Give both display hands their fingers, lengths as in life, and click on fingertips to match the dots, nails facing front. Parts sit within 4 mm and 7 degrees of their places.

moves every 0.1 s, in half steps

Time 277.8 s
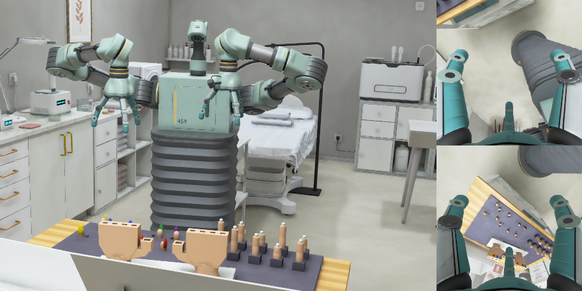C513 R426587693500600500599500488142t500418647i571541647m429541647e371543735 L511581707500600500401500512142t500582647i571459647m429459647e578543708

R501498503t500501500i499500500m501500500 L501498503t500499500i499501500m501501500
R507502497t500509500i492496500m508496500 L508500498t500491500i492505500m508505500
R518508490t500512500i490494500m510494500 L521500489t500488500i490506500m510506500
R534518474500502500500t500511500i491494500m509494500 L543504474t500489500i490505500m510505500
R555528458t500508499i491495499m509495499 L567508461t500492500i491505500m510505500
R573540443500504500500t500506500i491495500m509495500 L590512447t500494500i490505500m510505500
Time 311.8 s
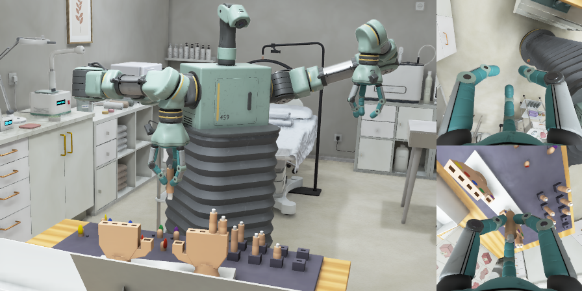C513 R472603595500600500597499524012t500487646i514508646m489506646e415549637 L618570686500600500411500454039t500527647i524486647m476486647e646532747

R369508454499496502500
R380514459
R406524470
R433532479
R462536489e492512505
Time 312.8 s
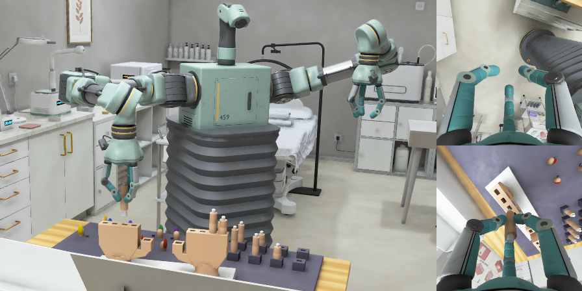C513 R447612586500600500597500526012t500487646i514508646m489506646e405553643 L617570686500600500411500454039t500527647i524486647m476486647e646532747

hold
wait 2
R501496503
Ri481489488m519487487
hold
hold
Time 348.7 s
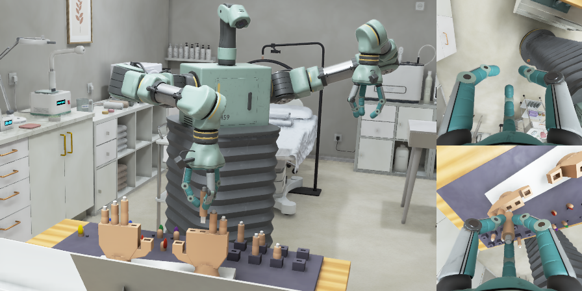C513 R497612578500600500464500593012t500485646i512507646m488507646e443546625 L618570686500600500411500454039t500527647i524486647m476486647e646532747

R498522503
R496530502
R499526502500502500500
R499520502
R499518502
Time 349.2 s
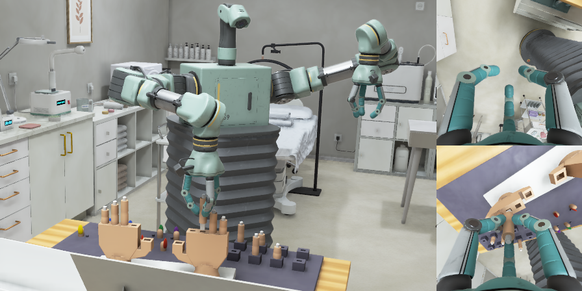C513 R497617578500600500465500594012t500485646i512507646m488507646e443549624 L618570686500600500411500454039t500527647i524486647m476486647e646532747

R498516503
R498514503
hold
hold
Rt500517491i479488486m522487485
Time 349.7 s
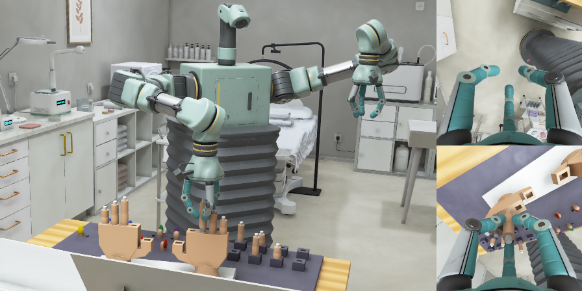C513 R497619578500600500465500594012t500485646i512507646m488507646e443550624 L618570686500600500411500454039t500527647i524486647m476486647e646532747

Rt500519489i477487483m525486482
Rt500521487i474485480m527484479
R499500502m527484480
R497506501
R497514501t500520488
R496524500
R496530500
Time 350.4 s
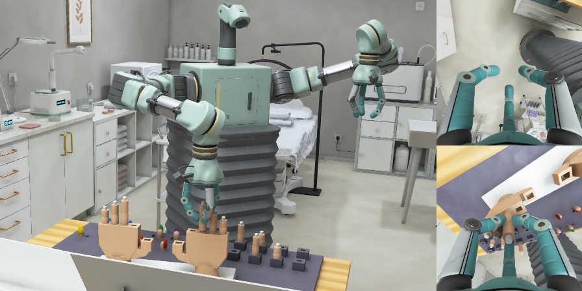C513 R496621578500600500465500594012t500486645i512507646m488507646e444551624 L618570686500600500411500454039t500527647i524486647m476486647e646532747

R496528500
hold
hold
R496516500
hold
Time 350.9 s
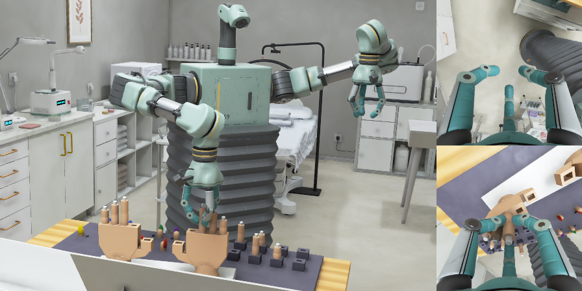C513 R497623578500600500465500594011t500486645i511507645m488507646e444552624 L618570687500600500411500454039t500527647i524486647m476486647e646532747

hold
R497508501t500515492i480488487m521487486
R497502501t500505498i493496497m508495497
R499498502t500499500i501500500m499500500
R499490502t500498500i501501500m498501500
R499468502t500497500i502501500m498501500
